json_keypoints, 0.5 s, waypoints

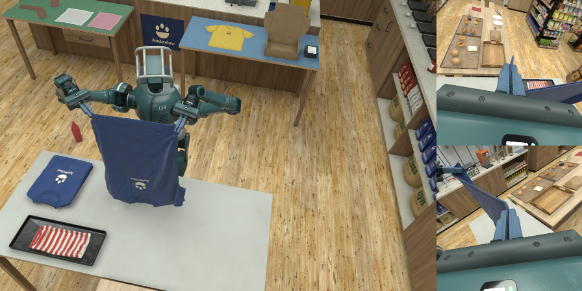R 500 -140 1535, 50 80 -33, 84 -53 -1, 3. L 503 258 1537, 91 -20 -37, -21 -98 1, 3. Base. Camera 1492 545 2618, -66 -7 -75, -18 98 7
{"right": {"points": [439.9, -235.8, 1574.6, 490.5, -133.9, 1534.7, 510.0, -146.3, 1534.6]}, "left": {"points": [393.5, 281.2, 1581.5, 500.3, 246.6, 1537.5, 505.0, 268.9, 1537.3]}, "base": [0.0, 0.0, 0.000]}

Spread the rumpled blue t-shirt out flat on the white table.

{"right": {"points": [439.6, -236.0, 1574.8, 489.3, -133.6, 1535.1, 510.7, -147.1, 1534.9]}, "left": {"points": [393.1, 281.3, 1581.9, 500.2, 248.1, 1537.9, 504.3, 267.7, 1537.7]}, "base": [0.0, 0.1, 0.000]}
